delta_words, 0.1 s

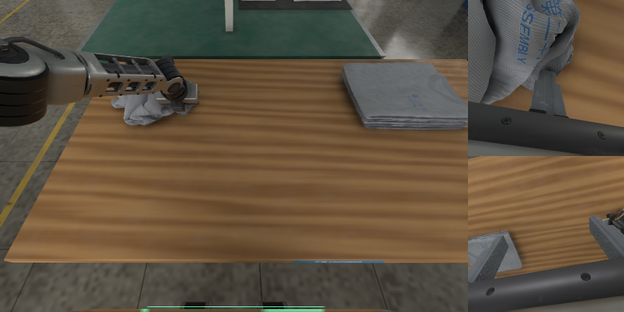R 123 18 273, 0 100 0, -100 0 0, 110. L -156 494 546, 0 87 50, 100 0 1, 0. Base. Head 0 55. Camera 519, 0 82 57, 100 0 0

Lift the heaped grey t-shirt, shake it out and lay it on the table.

L left 1 up 2 near 1 tipaway 0 open 40 E500501
